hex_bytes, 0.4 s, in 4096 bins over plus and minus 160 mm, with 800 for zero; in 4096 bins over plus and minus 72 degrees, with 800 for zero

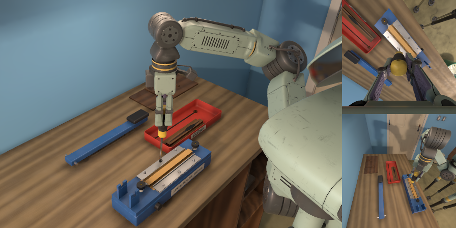R 0 554 784, 1 100 0, 12 0 -99, 31. Base. Camera 793, 2 57 82, 100 -4 0

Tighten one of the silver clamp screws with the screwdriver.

7F87F8800801802B0ED1F800800800
